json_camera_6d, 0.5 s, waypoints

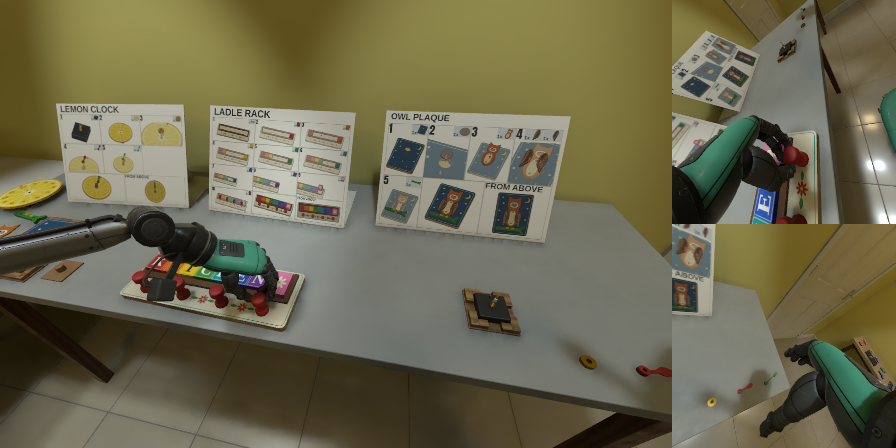R 480 46 274, 2 78 63, 84 -36 41, 96, tips 15 -12 123, 21 106 124, 4 106 125, -13 107 122, -28 104 102. L -152 135 527, 2 75 67, -96 21 -21, 13, tips 16 -33 123, 25 -67 126, 6 -55 122, -10 -43 56, -22 -42 51. Base. Head 11 32. Camera 493, -3 -77 -63
{"right": {"position": [0.480, 0.046, 0.274], "rotation": [-0.538, -0.520, 0.663, 0.842, -0.355, 0.406], "gripper": 0.096, "thumb": [0.015, -0.012, 0.123], "index": [0.021, 0.106, 0.124], "middle": [0.004, 0.106, 0.125], "ring": [-0.013, 0.107, 0.122], "little": [-0.028, 0.104, 0.102]}, "left": {"position": [-0.152, 0.135, 0.527], "rotation": [0.294, 0.633, -0.716, -0.956, 0.210, -0.207], "gripper": 0.013, "thumb": [0.016, -0.033, 0.123], "index": [0.025, -0.067, 0.126], "middle": [0.006, -0.055, 0.122], "ring": [-0.010, -0.043, 0.056], "little": [-0.022, -0.042, 0.051]}, "base": [0.000, 0.000, 0.000], "head": [0.199, 0.551]}

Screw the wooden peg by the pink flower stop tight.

{"right": {"position": [0.480, 0.046, 0.274], "rotation": [-0.539, -0.520, 0.663, 0.842, -0.355, 0.406], "gripper": 0.096, "thumb": [0.015, -0.012, 0.123], "index": [0.021, 0.106, 0.124], "middle": [0.004, 0.106, 0.125], "ring": [-0.013, 0.107, 0.122], "little": [-0.028, 0.104, 0.102]}, "left": {"position": [-0.148, 0.138, 0.526], "rotation": [-0.703, 0.487, -0.518, -0.710, -0.451, 0.541], "gripper": 0.000, "thumb": [0.019, -0.049, 0.118], "index": [0.022, -0.048, 0.120], "middle": [0.006, -0.055, 0.122], "ring": [-0.011, -0.043, 0.056], "little": [-0.021, -0.041, 0.051]}, "base": [0.000, 0.000, 0.000], "head": [0.201, 0.549]}
